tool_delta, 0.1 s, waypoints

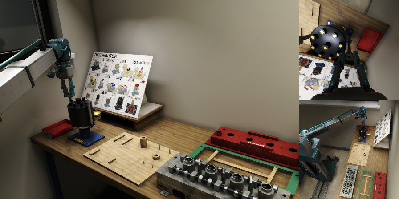R -420 361 1164, 0 100 0, -95 0 31, 23. Base. Camera 587, -3 34 94, 100 8 0

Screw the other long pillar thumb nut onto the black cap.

R500500501500500557491 B499500500
